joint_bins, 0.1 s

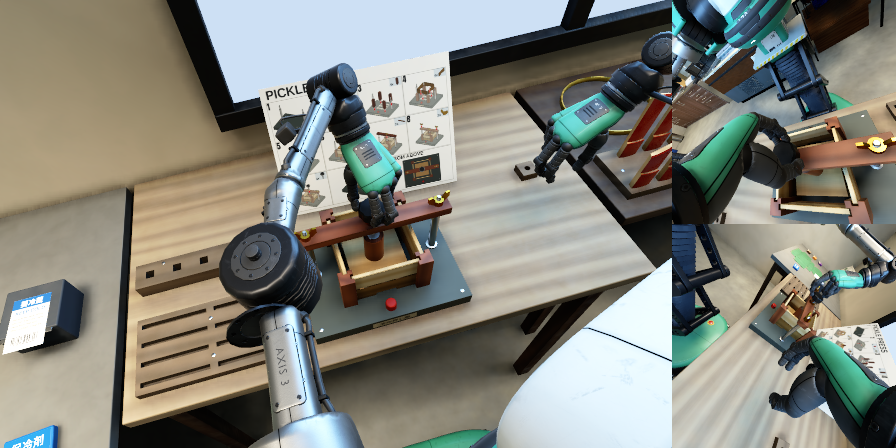R joints 79 61 -70 79 117 -86 -75, 494 -293 198, 0 0 -100, -4 100 0, 44, tips 15 18 124, 23 76 125, 6 77 126, -10 40 66, -21 39 60. L joints 89 8 -79 40 111 -115 -121, 513 71 204, -1 0 -100, 94 35 0, 34, tips 29 -27 123, 24 -74 125, 5 -77 125, -10 -43 56, -22 -42 51. Torso joints 306. Base. Camera 70 182 796, 59 -6 -81, -24 -97 -10

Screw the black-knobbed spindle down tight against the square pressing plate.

128 128 128 128 128 128 128 115 128 128 128 128 128 128 128 128 128 128 128 128 128 128 128 128 129 128 129 128 128 129 52 132 131 129 128 126 128 128 125 129 128 128 128 128 128 128 128 128 128 128
